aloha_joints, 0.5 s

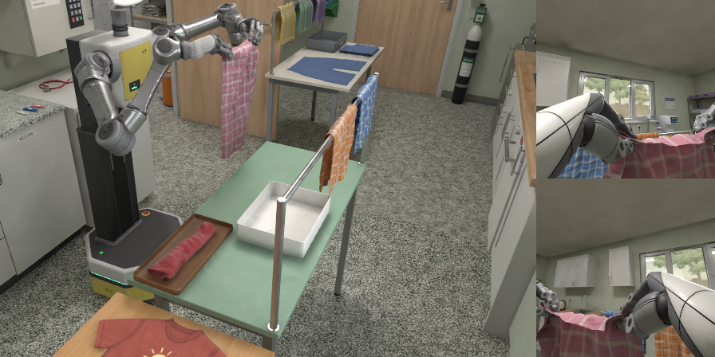R joints 51 48 -17 134 40 -60 76, 608 -96 1371, 40 76 -51, 77 1 64, 0, tips 18 46 134, 25 55 136, 5 51 136, -12 52 131. L joints 81 83 -71 129 4 -26 135, 609 110 1371, 41 -76 -50, -77 1 -64, 0, tips 17 -44 134, 26 -54 136, 7 -54 137, -12 -51 131. Torso joints 765. Base. Camera 1369 -1600 1847, -31 80 -51, 92 38 4
[1.421, 1.454, -1.246, 2.251, 0.063, -0.450, 2.353, 0.00, 0.017, -0.044, 0.134, 0.026, -0.054, 0.136, 0.007, -0.054, 0.137, -0.012, -0.051, 0.131, 0.884, 0.839, -0.289, 2.340, 0.700, -1.045, 1.326, 0.00, 0.018, 0.046, 0.134, 0.025, 0.055, 0.136, 0.005, 0.051, 0.136, -0.012, 0.052, 0.131, 0.765, 0.000, 0.000, 0.000]

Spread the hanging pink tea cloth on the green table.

[1.426, 1.451, -1.250, 2.253, 0.066, -0.455, 2.350, 0.00, 0.021, -0.071, 0.121, 0.020, -0.037, 0.128, 0.006, -0.042, 0.131, -0.012, -0.052, 0.131, 0.880, 0.842, -0.285, 2.341, 0.704, -1.042, 1.325, 0.00, 0.021, 0.073, 0.120, 0.021, 0.036, 0.128, 0.005, 0.043, 0.130, -0.012, 0.052, 0.131, 0.765, -0.004, 0.093, 0.003]
